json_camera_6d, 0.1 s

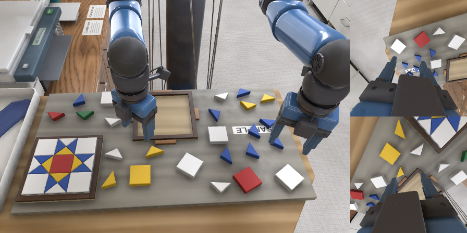R -95 29 678, -3 63 77, -80 -47 36, 63. L 255 56 596, -2 63 78, -92 -31 22, 63. Base. Camera 669, 2 -63 -77
{"right": {"position": [-0.095, 0.029, 0.678], "rotation": [-0.595, 0.611, -0.522, -0.804, -0.473, 0.362], "gripper": 0.063}, "left": {"position": [0.255, 0.056, 0.596], "rotation": [-0.381, 0.716, -0.585, -0.924, -0.309, 0.224], "gripper": 0.063}, "base": [0.000, 0.000, 0.000]}

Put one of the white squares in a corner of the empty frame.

{"right": {"position": [-0.033, 0.019, 0.687], "rotation": [-0.777, 0.477, -0.411, -0.629, -0.608, 0.485], "gripper": 0.063}, "left": {"position": [0.269, 0.068, 0.604], "rotation": [-0.513, 0.658, -0.551, -0.858, -0.409, 0.311], "gripper": 0.063}, "base": [0.000, 0.000, 0.000]}
